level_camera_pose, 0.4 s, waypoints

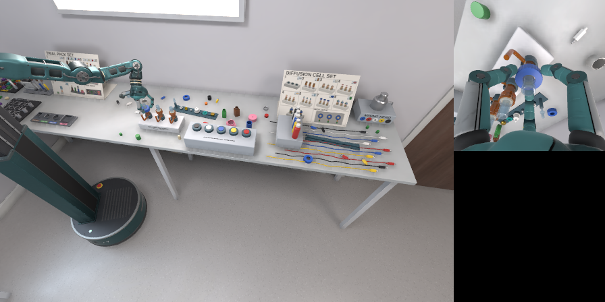R -528 860 1026, 0 100 0, 5 0 100, 48, tips 0 -32 153, 27 16 152, -29 17 153. Base. Camera 986, -3 79 62, 100 3 0
R368715507500600500505500600048t500500500i500500500m500500500 B500500500

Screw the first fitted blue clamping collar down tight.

R368715507500600500445499583053t500498500i502501500m499501500
